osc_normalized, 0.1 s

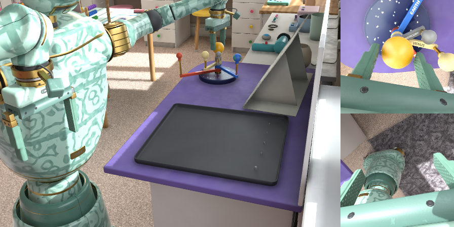R 451 -238 295, 0 0 -100, 0 -100 0, 110. L 218 787 147, 2 0 -100, -10 -100 0, 56. Base. Camera 1030 -596 671, -55 69 -47, 80 60 -5

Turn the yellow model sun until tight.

[0.000, 0.000, 0.000, 0.000, 0.000, 0.000, -1.00, 0.001, 0.002, 0.000, -0.005, 0.000, 0.343, -0.02, 0.000, 0.000, 0.000]
